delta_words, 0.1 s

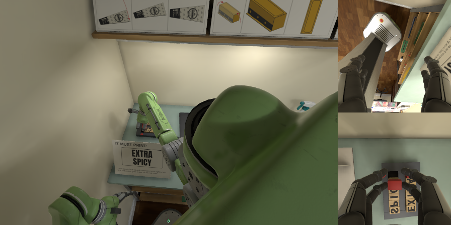R -172 721 530, -27 96 12, 9 -9 99, 28, tips 18 -22 147, 18 22 147, -18 23 147, -18 -23 147. L -168 663 60, 30 95 2, -7 0 100, 126, tips 18 74 147, 18 -74 147, -18 -74 147, -18 74 147. Base. Head -50 49. Camera 1631, 0 75 66, 100 0 0

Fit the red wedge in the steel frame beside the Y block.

R left 16 down 8 tipaway 1 close 1t500500500i500500500m500495499r500505499 L right 0 B500500500
